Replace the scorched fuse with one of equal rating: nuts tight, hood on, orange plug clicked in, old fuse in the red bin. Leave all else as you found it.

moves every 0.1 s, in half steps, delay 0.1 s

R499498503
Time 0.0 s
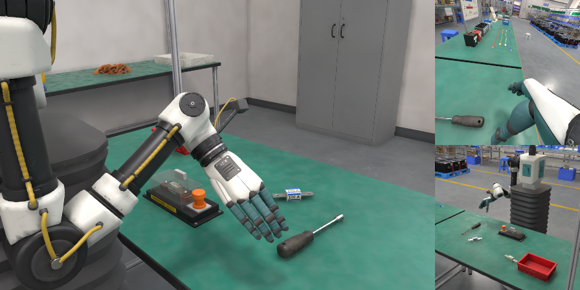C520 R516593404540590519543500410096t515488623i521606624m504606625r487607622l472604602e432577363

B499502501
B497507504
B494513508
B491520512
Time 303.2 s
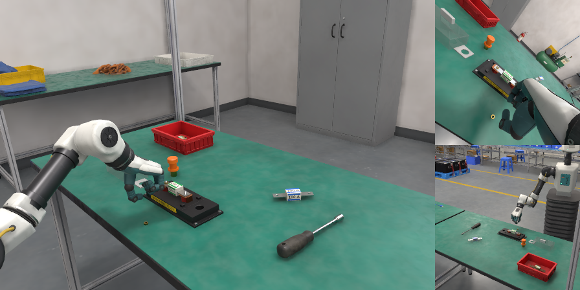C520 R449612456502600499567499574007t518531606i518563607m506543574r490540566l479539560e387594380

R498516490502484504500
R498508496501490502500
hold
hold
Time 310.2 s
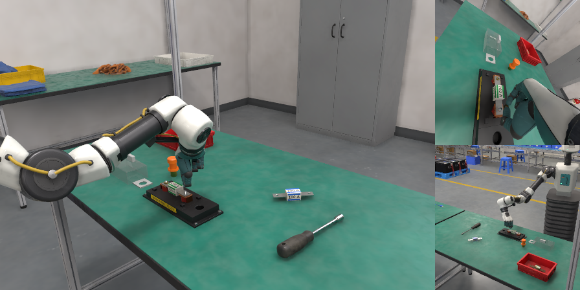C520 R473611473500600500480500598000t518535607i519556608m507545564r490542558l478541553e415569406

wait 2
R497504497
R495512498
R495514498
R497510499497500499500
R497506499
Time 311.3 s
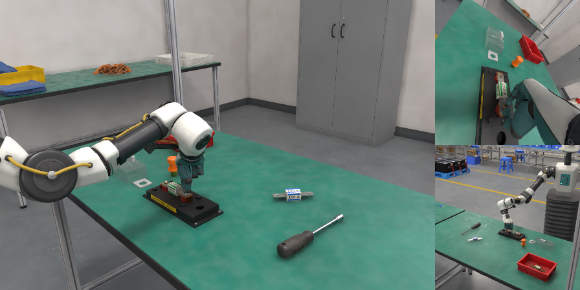C520 R473616473500600499479501598000t518535607i519556608m507545564r490542558l478541553e414570407

R497502499
R497502499
R497504497
R497504497500500500500
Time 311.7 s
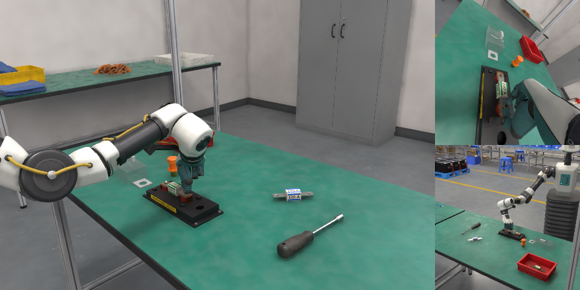C520 R473616473500600500479500598000t518535607i519556608m507545564r490542558l478541553e414570407

hold
hold
hold
hold
hold
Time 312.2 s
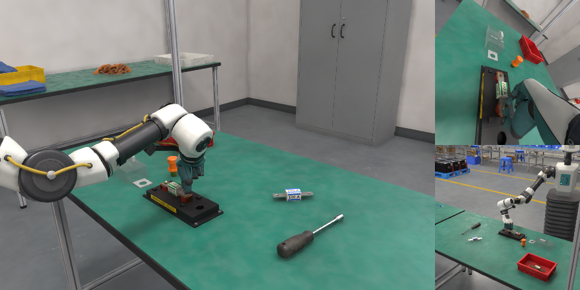C520 R473616473500600500479500598000t518535607i519556608m507545564r490542558l478541553e414570407

R497502497498538501500
R496502495498578501500
R496500495499592498500
R494500496499596498500
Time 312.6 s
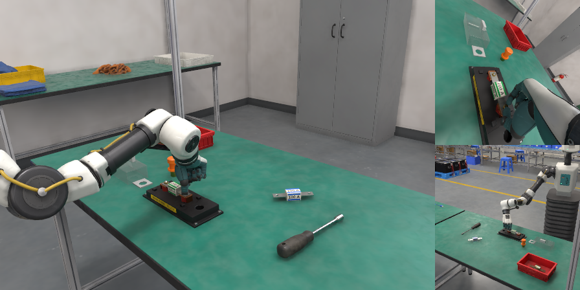C520 R473617473500600500516500599000t517536606i519556608m507545564r490542558l478541553e410576401

R494500496500598500500
R495500498502602499500
R493498499499606498500
R493498499499610498500
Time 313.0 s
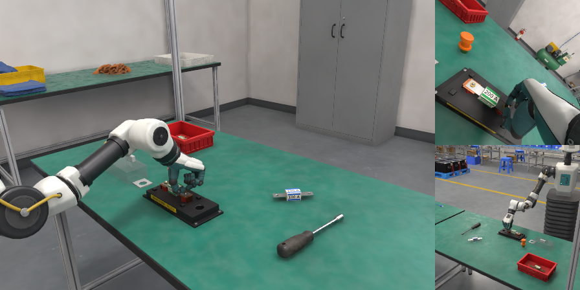C520 R473617472500600500578500562000t517536606i519556608m507545564r490542558l478541553e399585402

R494498501500610500500
R494498501499612498500
R494498502499598498500
R494496502499556498500
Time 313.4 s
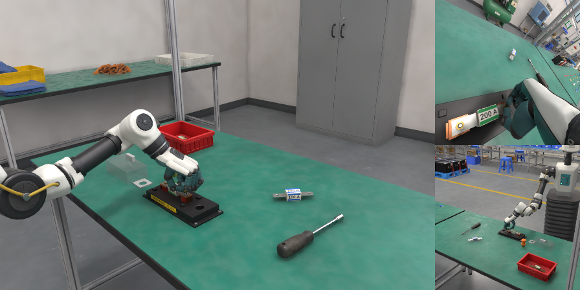C520 R472617472500600500599500486000t517536606i519556608m507545564r490542558l478541553e391584418

R496496502499518498500
hold
hold
R496498502507500506500t501503499i501497498
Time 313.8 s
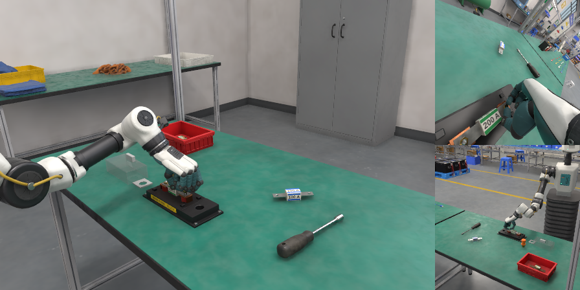C520 R472617472500600500596500471000t517536606i518556608m507545564r490542558l478541553e391580424

R497498499511492511500t500501500i500499500
R499500498509454507500t500498500i500501500
R499500498506414499500t500496500i500503500
R499498498504396494500t500497500i500503500
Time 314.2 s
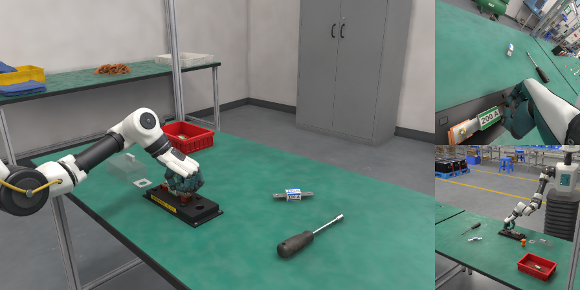C520 R472617472495600505600506494001t517535606i518557608m507545564r490542558l478541553e392583419

R500496500506392493500
R500494500507394495500t500501500i499502500m500500501r500500501l500500501
R500494500507398495500m500499505r500500502l500499504
R501496502507400495500m500499507r500497504
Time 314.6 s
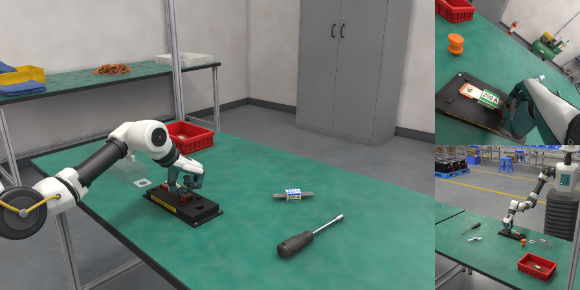C520 R472617472495600504574501567004t517533606i518560608m507544565r490542558l478541553e398586402

R499496503507404495500t501500500m500499507r500497504l500500503
R499494503505408496500t501504500i501494500m499500505r500499506l501499504
R499494503505412496500
R498494501506416498500t500499500i501494499
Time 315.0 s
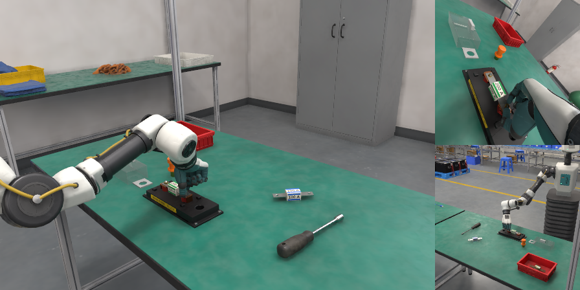C520 R473618473496600504513497599001t518535607i518558609m506543573r490539564l479540558e409578398

R498494501504444498500t500500499i500498498
Rt501503498i501496497m500500499r500501498l500500499
R495494498500496500500t501505497i501495496m500500497r500500497l500500497
R494494496t500504498i501497498l501500497
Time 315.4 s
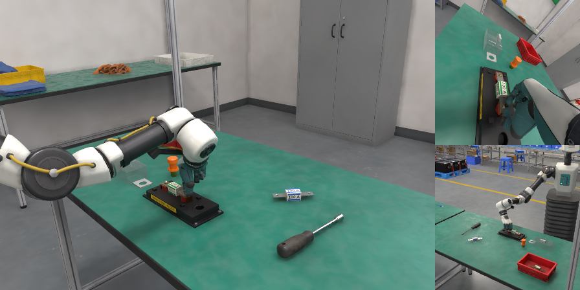C520 R473617474496600505480494598000t518535606i519556607m506543573r490540565l479539559e415569406

R494496496500504500500t500504498i501495498m500500497r500500497
R497498497498534501500t501507497i502492496m500500497r500500497l501501498
R496500495497568503500t501509495i502490494m500500497l500500498
R496498495495586504500t501510495i501489494m500500497r500500497l500500498
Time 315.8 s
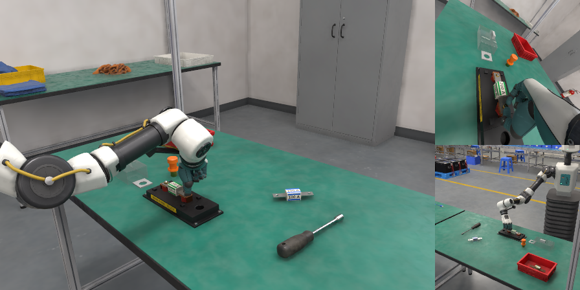C520 R473617473496600505497495600000t518536606i520556608m506543569r491540561l479540556e414571403

R494498496496590506500t501510494m501500497l500500498
R494498496497592503500m501500497r500501497l500501498
R494498496497596503500m500500497l500501498
R494498496495600504500
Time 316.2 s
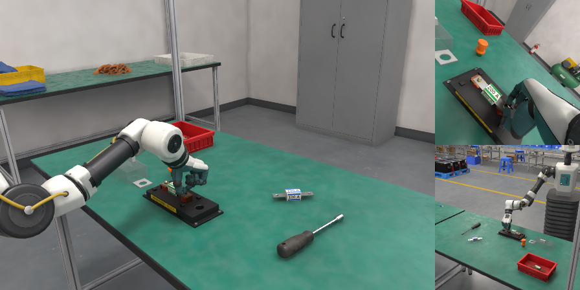C520 R473617473495600505560499580000t517536606i519556608m507543565r491541558l479540553e404582397

R493498499493606505500i502489493m500501498r499501499l500501498
R493498499493610505500
R492498501495612504500
R493498503495608504500t501509495i500490494m500501500r500501499
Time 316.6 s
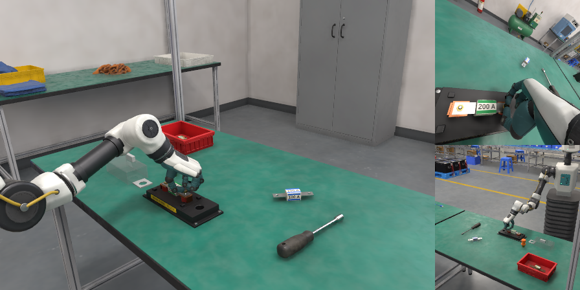C520 R472617472494600505599505513000t518536606i522556607m507544563r490542557l478541551e394586410

R494496502497572503500t501504498i499496498m499500500
R496496502503524503500t501500500i499501500m500499500r500499500
R498498501507470501500t501497501i498503501m500499500r500499501
R500498500507422497500t501497500
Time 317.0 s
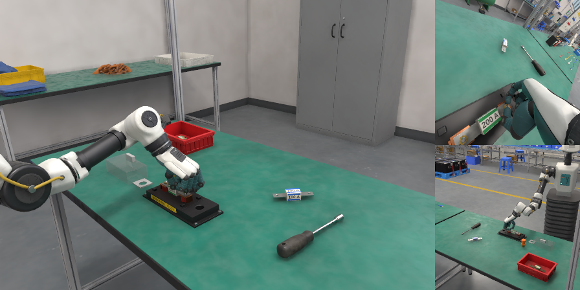C520 R472617472493599508597508476000t518536606i522556607m506544563r490541556l478541551e392581421

R499496498508398492500
R500494500509390490500t500501500i500501500
R501494502509394492500t500501500
R501494502509398492500
